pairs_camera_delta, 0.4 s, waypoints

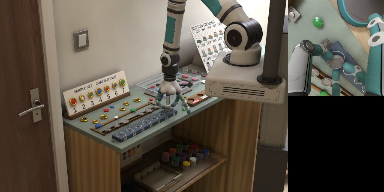R 122 59 2171, 1 92 40, -74 28 -62, 32, tips 0 -23 132, 96 -32 141, 14 19 132, -14 20 133, -101 -33 139. Base. Camera 955, -1 -92 -40

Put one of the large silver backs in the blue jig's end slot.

position x=-1 y=+9 z=+2 rotation rx=+0.0 ry=-0.1 rz=+0.4 grip=-15 thumb thumb_x=+0 thumb_y=+3 thumb_z=-1 index index_x=+0 index_y=+0 index_z=+0 middle middle_x=-1 middle_y=+0 middle_z=-1 ring ring_x=+1 ring_y=-4 ring_z=-2 little little_x=+0 little_y=+0 little_z=+0 | base forward=+0 left=+0 turn_left=+0.0
